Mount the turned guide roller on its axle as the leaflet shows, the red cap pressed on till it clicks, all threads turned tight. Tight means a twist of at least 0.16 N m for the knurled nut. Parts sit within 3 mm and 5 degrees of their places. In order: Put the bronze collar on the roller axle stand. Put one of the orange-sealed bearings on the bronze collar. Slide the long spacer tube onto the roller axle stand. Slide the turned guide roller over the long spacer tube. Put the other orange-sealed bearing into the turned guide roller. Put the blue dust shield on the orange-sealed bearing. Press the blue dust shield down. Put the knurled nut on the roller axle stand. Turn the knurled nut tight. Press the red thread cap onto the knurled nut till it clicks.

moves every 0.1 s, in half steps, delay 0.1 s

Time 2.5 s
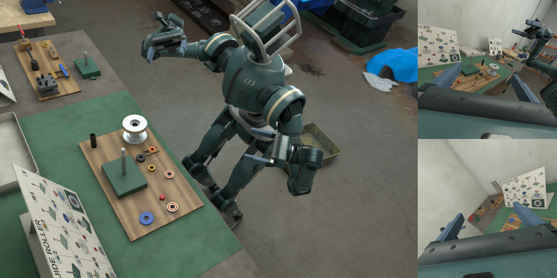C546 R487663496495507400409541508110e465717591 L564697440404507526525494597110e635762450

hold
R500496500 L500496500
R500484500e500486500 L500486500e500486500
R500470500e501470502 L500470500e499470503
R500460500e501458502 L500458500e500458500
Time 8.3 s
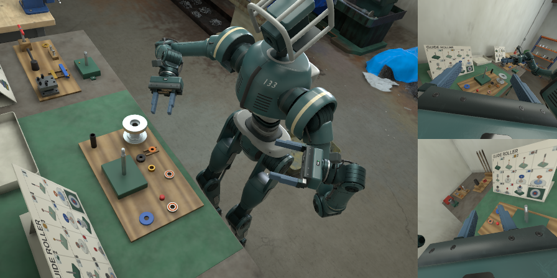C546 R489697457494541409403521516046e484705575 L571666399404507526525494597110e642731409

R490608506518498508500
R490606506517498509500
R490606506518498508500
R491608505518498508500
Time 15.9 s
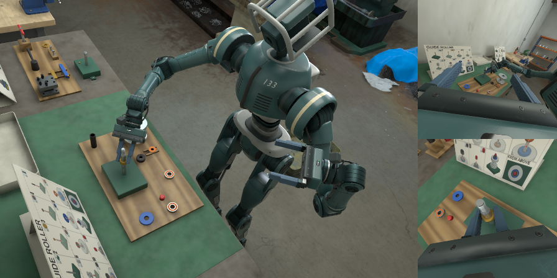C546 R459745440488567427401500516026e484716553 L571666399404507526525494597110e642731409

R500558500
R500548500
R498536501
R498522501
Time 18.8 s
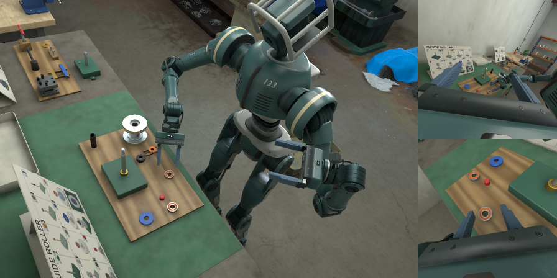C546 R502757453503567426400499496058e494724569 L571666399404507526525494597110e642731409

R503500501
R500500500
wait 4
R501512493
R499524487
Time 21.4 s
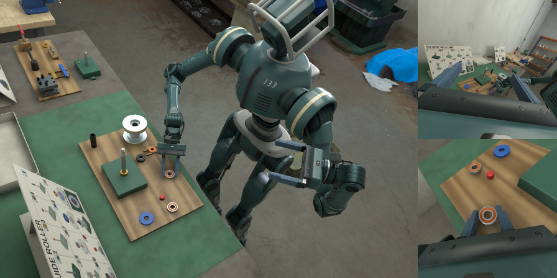C546 R503766449504567426400500494039e496727565 L570666399404507526525494597110e642731409

R484434500500502500500
R466426501500506500500
R450426500500508500500e468464495
R436430499500510500500
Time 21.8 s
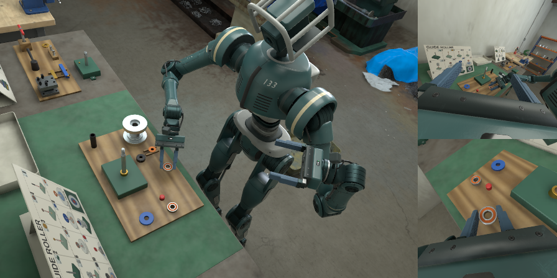C546 R497752449502567426400500497039e490721564 L571666399404507526525494597110e642731409

R425434501500512500500
R425438501500512500500
R423438502500510500500
R425438501500510500500
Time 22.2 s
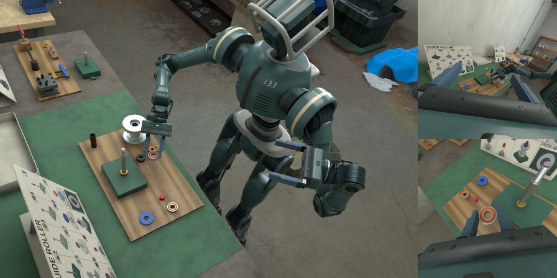C546 R481737449496567426400500506039e485714563 L571666399404507526525494597110e642731409

R428440501500512500500
R432444501500512500500
R441450501500510500500
R459466500
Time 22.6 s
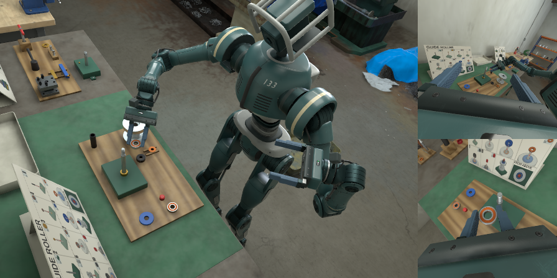C546 R466725449490567427401500514039e481708561 L571666399404507526525494597110e642731409

R475480500501504502500
R488490502
R498496501498500501500
hold
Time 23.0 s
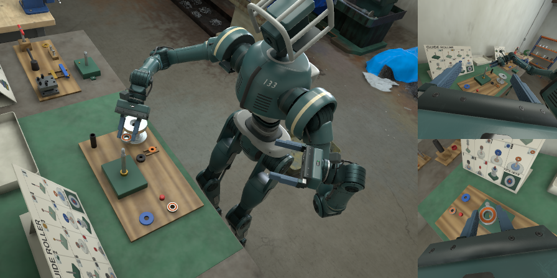C546 R461721450488567427401499516039e480707560 L571666399404507526525494597110e642731409

hold
hold
R500500500
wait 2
R497502486
R494504473
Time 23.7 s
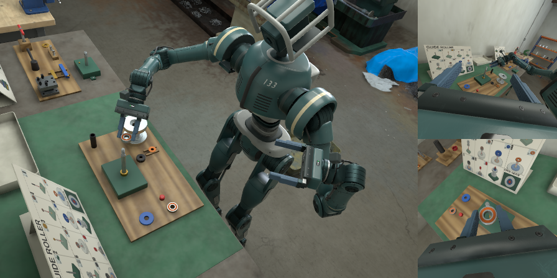C546 R461721448488567427401500516039e480707559 L571666399404507526525494597110e642731409

R495504466
R496504468
R495504475
R496504484
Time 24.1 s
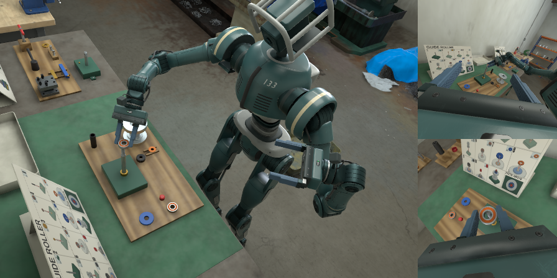C546 R459722442488567427401500516039e479708552 L571666399404507526525494597110e642731409

R498506492
R500512496
R500522500
R500530500
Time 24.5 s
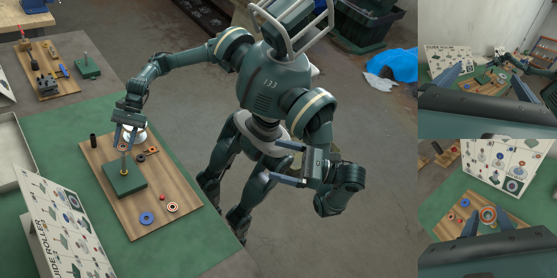C546 R459725440488567427401499516039e480709552 L571666399404507526525494597110e642731409

R500534500
R500534500
R500530500
R501528502
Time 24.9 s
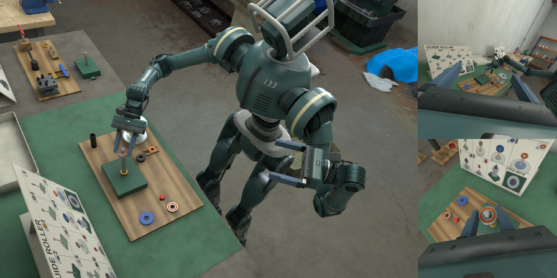C546 R459732440488567427401500516039e481712552 L571666399404507526525494597110e642731409

R501536502
R500548500
R500556500
R500556500
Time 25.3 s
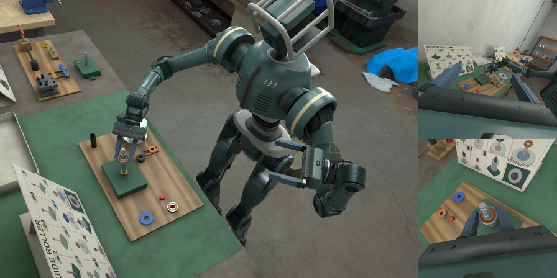C546 R459742441488567427401500516039e483715553 L571666399404507526525494597110e642731409

R500556500
R500554500
R500542500
R501530502
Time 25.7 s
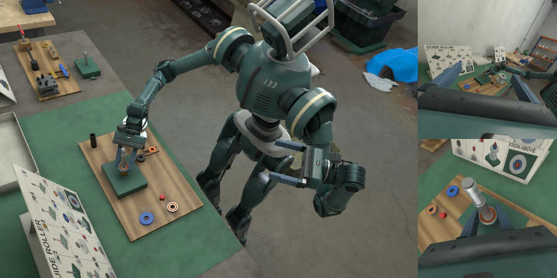C546 R459753440488567427401500516039e486719553 L570666399404507526525494597110e642731409

R501518502
R500512500
R500508500502500499500
hold
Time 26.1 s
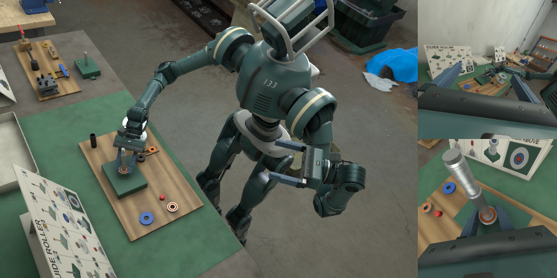C546 R459756441488567427401500516039e487720553 L571666399404507526525494597110e642731409

hold
R500500500500500500515
hold
hold
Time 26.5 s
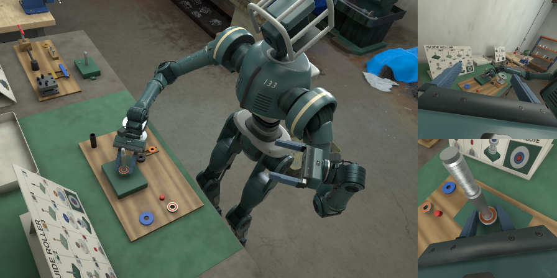C546 R459756441488567427401500516050e487720553 L571666399404507526525494597110e642731409

hold
hold
hold
R500492509
R503482521
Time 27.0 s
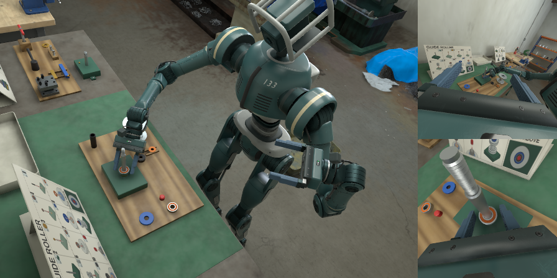C546 R459756441488567427401500516054e487720554 L571666399404507526525494597110e642731409

R501468538
R497460552500502500487
R483466551505510497500
R468480545510516494500
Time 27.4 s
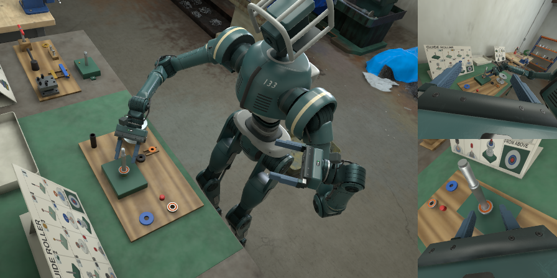C546 R458749451486569429402500520044e486716563 L571666399404507526525494597110e642731409

R449488544514522492500
R437490551517526493500
R433492556518528492500
R431492557518530492500
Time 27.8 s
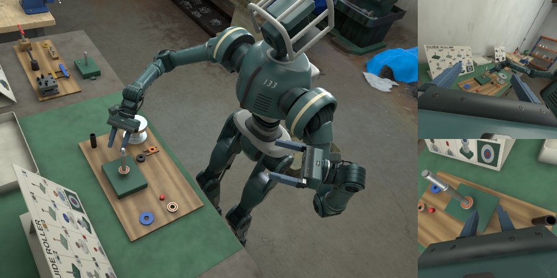C546 R445746462478577441407502537041e483711565 L571666399404507526525494597110e642731409

R432492554517530490500
R433492556516530491500
R434492555517528493500
R440492552517526493500
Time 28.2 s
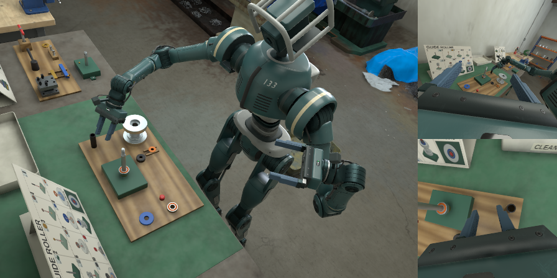C546 R430745475472586457418502558041e481707564 L571666399404507526525494597110e642731409

R456494536513518495500
R473496522508512498500
R488498511
R496500505502502499500
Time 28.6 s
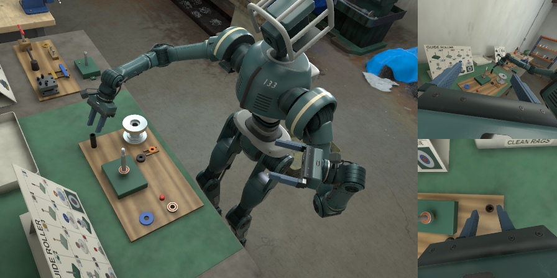C546 R423744480470589466425500566041e479704563 L571666399404507526525494597110e642731409

hold
hold
hold
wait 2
R497512495
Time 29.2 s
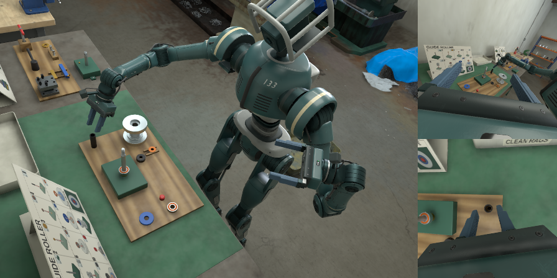C546 R423744480470589466425500566041e479704562 L571666399404507526525494597110e642731409

R492524490
R490534487
R490538487
R493538492
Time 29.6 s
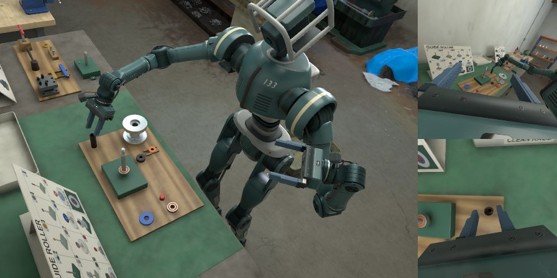C546 R422749478471589466425500566041e479707559 L571666399404507526525494597110e642731409

R496534497
R497528499
R499524498
hold
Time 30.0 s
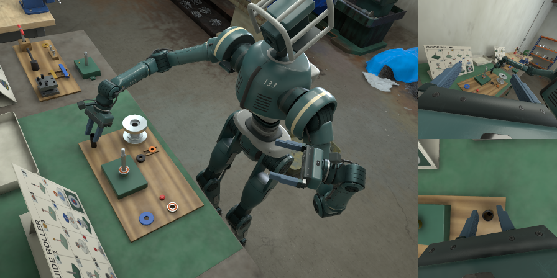C546 R421756477470589466425500566041e480709558 L571666399404507526525494597110e642731409

R500504500
hold
R501500502501500502460
hold
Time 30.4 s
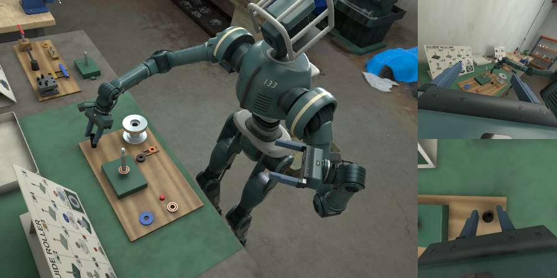C546 R421757477470589466425500566036e480709558 L571666399404507526525494597110e642731409

R500500500500500500500
hold
hold
hold
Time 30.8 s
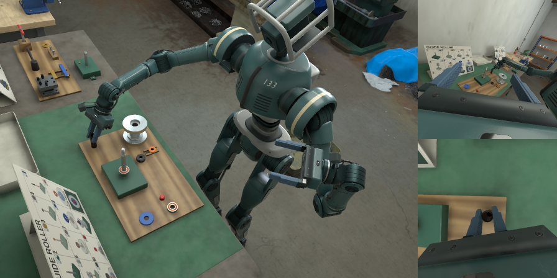C546 R421757477470589466425500566022e480709558 L571666399404507526525494597110e642731409

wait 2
R500488500
R500472500
R503446498
R511426491500498500500
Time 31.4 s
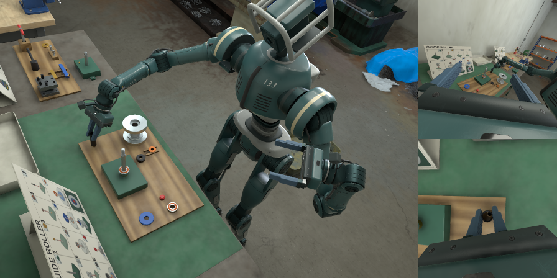C546 R421751477470589466425500566022e480707558 L570666399404507526525494597110e642731409

R529424475500492500500
R550432458500486500500
R562438447500482500500
R566440445499482498500
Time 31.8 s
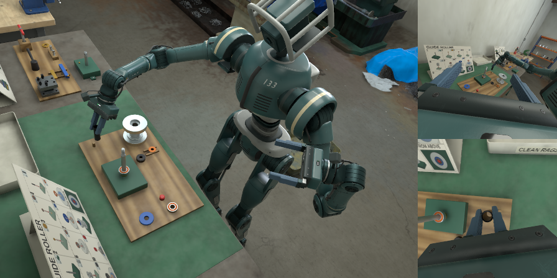C546 R431736469473589463419499558022e477703556 L570666399404507526525494597110e642731409

R567440444499482498500
R567440444500482500500
R567440444500482500500
R565440448500482500500
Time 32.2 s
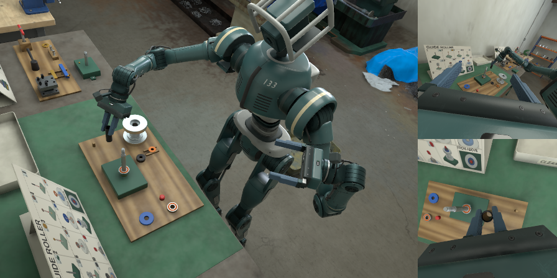C546 R446723457478589460412500547022e475699547 L571666399404507526525494597110e642731409

R561444450500484500500
R555450456500486500500
R539466467499490498500
R523478480499494498500
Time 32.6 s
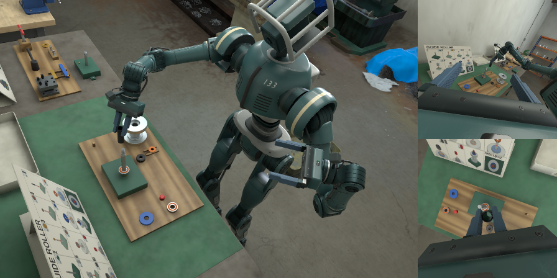C546 R457712447483589458407500537022e475695538 L571666399404507526525494597110e642731409

R510490492500496500500
hold
R500500500
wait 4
R500502488
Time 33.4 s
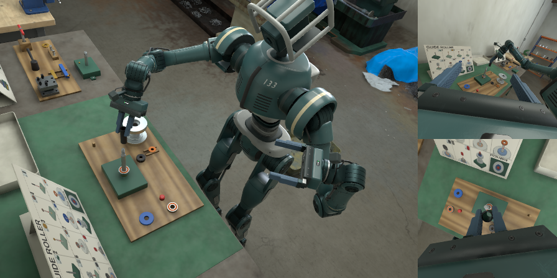C546 R459711446484589458407500536022e475695537 L571666399404507526525494597110e642731409

R500504475499500498500
R501506472
R502506478
R502506487
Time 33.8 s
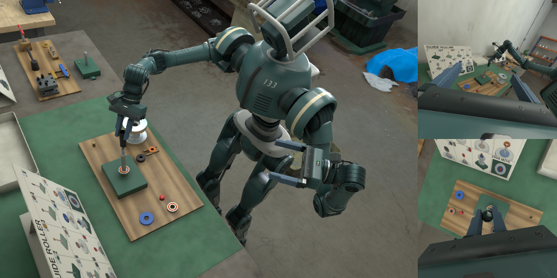C546 R459712442484589458407501536022e475695533 L570666399404507526525494597110e642731409

R499510494
R499522498
R500530500
R501534502
